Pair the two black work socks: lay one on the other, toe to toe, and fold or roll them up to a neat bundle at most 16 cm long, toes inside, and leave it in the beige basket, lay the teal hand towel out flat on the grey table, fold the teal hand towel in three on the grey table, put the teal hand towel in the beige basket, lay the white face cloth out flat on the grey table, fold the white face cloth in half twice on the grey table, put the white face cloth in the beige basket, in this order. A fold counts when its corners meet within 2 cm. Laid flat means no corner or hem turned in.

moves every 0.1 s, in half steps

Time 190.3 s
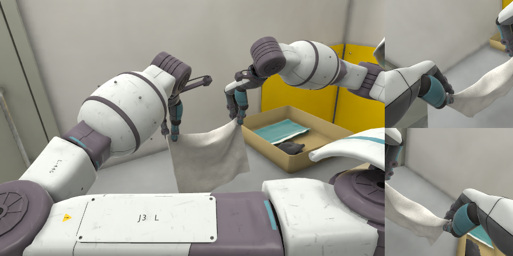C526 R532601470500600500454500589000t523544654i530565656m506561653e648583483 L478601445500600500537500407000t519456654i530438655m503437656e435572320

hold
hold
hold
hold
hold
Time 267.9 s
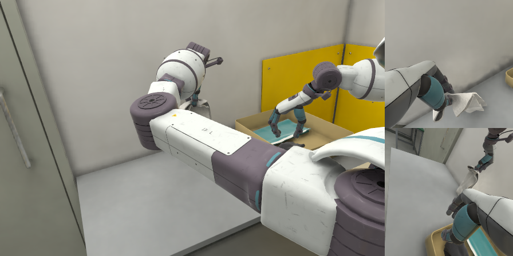C526 R583631492500600500406500535045t521525653i530591655m506591654e718591462 L494612542500600500542500409001t515458653i531440654m507435655e474571407

hold
hold
hold
hold
hold
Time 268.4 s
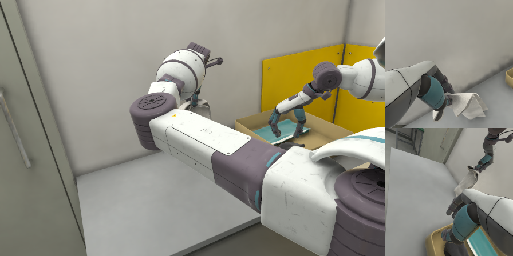C526 R583631492500600500406500535045t521525653i530591655m506591654e718591462 L494612542500600500542500409001t515458653i531440654m507434655e473571407

hold
hold
hold
hold
hold
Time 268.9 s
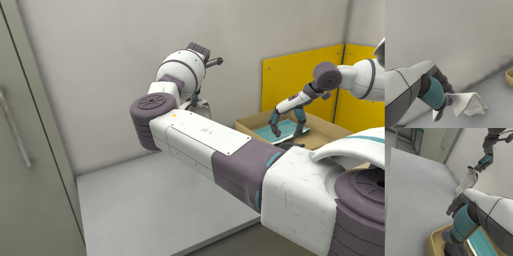C526 R583631492500600500406500535045t521525653i530591655m506591654e718591462 L494612542500600500542500409001t515458653i531440654m507434655e473571407

hold
hold
hold
hold
hold
